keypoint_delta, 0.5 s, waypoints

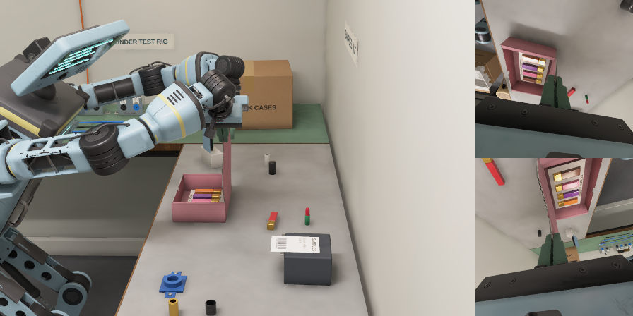R -50 573 1641, 4 82 58, -100 0 6, 2. L -36 641 1853, -2 95 -32, 100 0 -5, 3. Base. Camera 818, -1 36 93, 100 2 0

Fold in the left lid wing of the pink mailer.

R488502500511499500521501500 L502499499492501501501500501 B500500500
